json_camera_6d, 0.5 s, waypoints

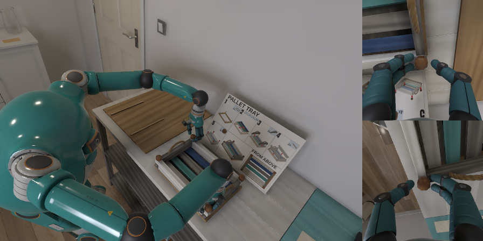R 102 332 824, -10 76 65, 86 -27 44, 34, tips 0 -26 145, 12 25 147, -12 25 147. L 60 77 1107, -10 75 66, -54 -60 60, 34, tips 0 26 145, 12 -25 146, -12 -25 146. Base. Camera 1683, 10 -75 -66
{"right": {"position": [0.102, 0.332, 0.824], "rotation": [-0.505, -0.598, 0.623, 0.858, -0.266, 0.440], "gripper": 0.034, "thumb": [0.000, -0.026, 0.145], "index": [0.012, 0.025, 0.147], "middle": [-0.012, 0.025, 0.147]}, "left": {"position": [0.060, 0.077, 1.107], "rotation": [-0.838, 0.289, -0.463, -0.536, -0.598, 0.596], "gripper": 0.034, "thumb": [0.000, 0.026, 0.145], "index": [0.012, -0.025, 0.146], "middle": [-0.012, -0.025, 0.146]}, "base": [0.000, 0.000, 0.000]}

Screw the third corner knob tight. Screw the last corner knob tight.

{"right": {"position": [0.102, 0.332, 0.824], "rotation": [-0.501, -0.599, 0.625, 0.860, -0.263, 0.437], "gripper": 0.020, "thumb": [0.000, -0.019, 0.145], "index": [0.012, 0.016, 0.147], "middle": [-0.012, 0.017, 0.147]}, "left": {"position": [0.061, 0.076, 1.108], "rotation": [-0.840, 0.287, -0.461, -0.532, -0.599, 0.598], "gripper": 0.022, "thumb": [0.000, 0.019, 0.145], "index": [0.012, -0.019, 0.146], "middle": [-0.012, -0.019, 0.146]}, "base": [0.000, 0.000, 0.000]}
